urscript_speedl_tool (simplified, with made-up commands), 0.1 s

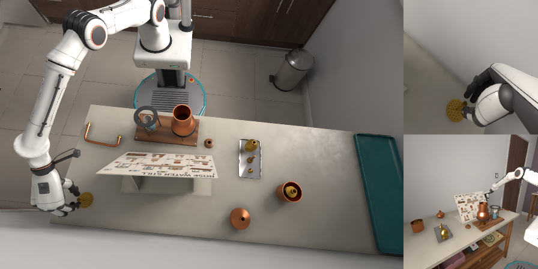R -487 864 39, 1 100 -9, 8 -9 -99, 19, tips 22 46 177, 33 87 178, 9 86 178, -14 57 93, -30 55 84. Base. Camera 940, 4 93 36, 100 -5 0

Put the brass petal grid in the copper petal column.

speedl(in_tool([0.013, -0.006, 0.041, 0.00, 0.00, 0.00]), a=5)
rq_move(235)
set_thumb([0.001, 0.013, 0.000])
set_index([0.000, -0.010, 0.000])
set_middle([0.000, -0.014, 0.001])
set_ring([0.000, 0.000, 0.000])
set_little([0.000, 0.000, 0.000])
set_base([0.000, 0.000, 0.00])
